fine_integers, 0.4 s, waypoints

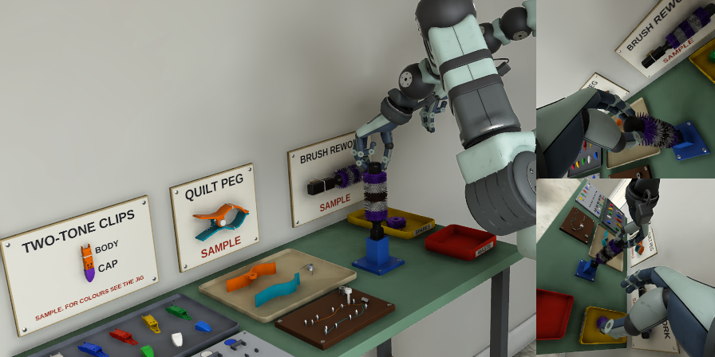R 465 -203 275, 0 0 -100, 51 86 0, 58, tips 12 4 105, 20 74 106, 5 74 106, -9 34 56. L 505 -10 228, 0 0 -100, -95 -30 0, 24, tips 12 -20 105, 20 -56 105, 5 -58 106, -8 -34 52. Base. Camera -406 1072 641, 72 -63 -29, -67 -74 -8
46457,-20317,27545,8270,30266,51,5786,1224,373,10480,2003,7398,10559,533,7439,10565,-856,3363,5555,50496,-955,22850,-25336,18518,2,2386,1197,-2033,10470,2024,-5572,10529,469,-5787,10580,-823,-3383,5237,0,0,0

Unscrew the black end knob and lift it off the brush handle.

46423,-20393,27548,8266,30266,44,5827,1237,299,10477,2008,7400,10557,531,7420,10563,-858,3362,5565,53994,-1965,22813,-23062,21282,78,3748,1273,-1183,10437,2001,-6487,10531,518,-6641,10525,-824,-3385,5392,-2,8,5
